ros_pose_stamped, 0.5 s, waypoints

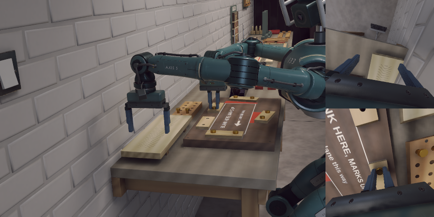R 439 -123 55, 0 -2 -100, 100 -1 0, 19. L 546 407 126, 0 -1 -100, 100 0 0, 110. Base. Camera 114 1540 523, 31 -91 -27, -95 -30 -6
right_pose: {position: {x: 0.4390, y: -0.1230, z: 0.0550}, orientation: {x: 0.711, y: 0.703, z: -0.004, w: 0.007}}
right_gripper: {position: 0.0187}
left_pose: {position: {x: 0.5457, y: 0.4066, z: 0.1261}, orientation: {x: 0.707, y: 0.707, z: -0.005, w: 0.003}}
left_gripper: {position: 0.1100}
base: {forward: 0.0000, left: 0.0000, turn_left: 0.000}

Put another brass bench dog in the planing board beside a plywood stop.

right_gripper: {position: 0.0316}
left_pose: {position: {x: 0.5457, y: 0.4067, z: 0.1261}, orientation: {x: 0.707, y: 0.707, z: -0.005, w: 0.003}}
base: {forward: 0.0000, left: -0.0001, turn_left: 0.000}
